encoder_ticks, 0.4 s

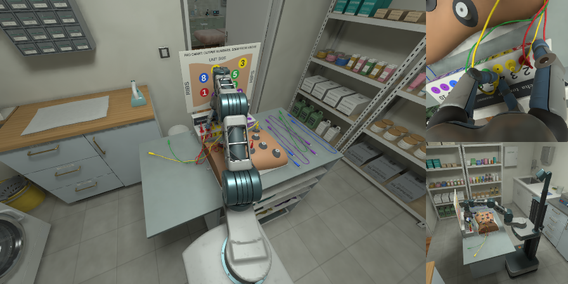R joints 17 -2 43 55 5 82 -44, 693 -186 1010, 0 -1 -100, 91 40 -1, 4, tips 0 -11 157, 98 0 155, 0 13 157, -98 0 156. Torso joints 596. Base. Camera 15 131 1570, 65 -27 -71, -38 -93 0
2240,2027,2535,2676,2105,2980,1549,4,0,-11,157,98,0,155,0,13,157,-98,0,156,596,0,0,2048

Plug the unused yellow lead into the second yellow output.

2220,1981,2508,2757,2322,2889,1405,0,0,7,145,97,0,156,0,-15,139,-98,0,156,596,0,0,2048
